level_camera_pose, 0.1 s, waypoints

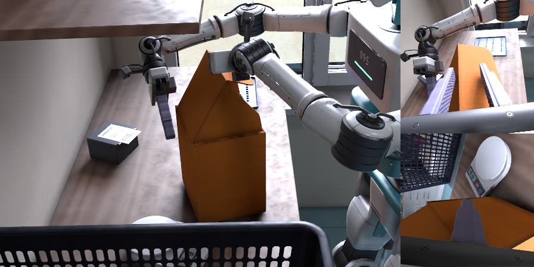R -132 823 1297, 19 57 -80, -13 82 55, 0. L 17 633 1299, -24 47 85, 97 7 23, 47. Base. Camera 1045, -3 54 84, 100 6 0
R467706574519557420487582555000 L504658575476547585597507523047 B500500500

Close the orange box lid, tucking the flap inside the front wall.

R471706575 L505659575474547584596511524047
